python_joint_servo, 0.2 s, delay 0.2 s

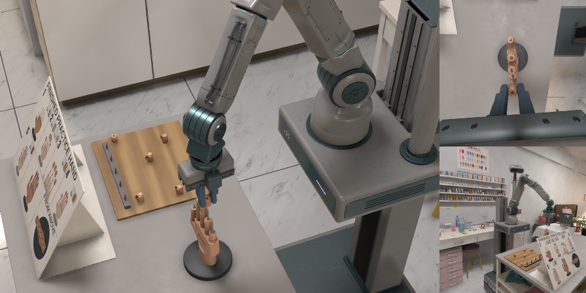R joints 7 22 31 118 -16 44 119, 464 145 244, 0 1 -100, -100 -9 0, 16. Torso joints 604. Base. Camera 796 1143 1470, -24 -66 -71, -93 35 -1
arm.servo_j([0.118, 0.389, 0.546, 2.056, -0.281, 0.761, 2.080])
arm.gripper.move(0.016)
torso.move(0.604)
base.move(0.000, 0.000, 0.000)

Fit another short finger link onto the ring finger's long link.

arm.servo_j([0.083, 0.415, 0.519, 2.063, -0.318, 0.739, 2.119])
arm.gripper.move(0.006)
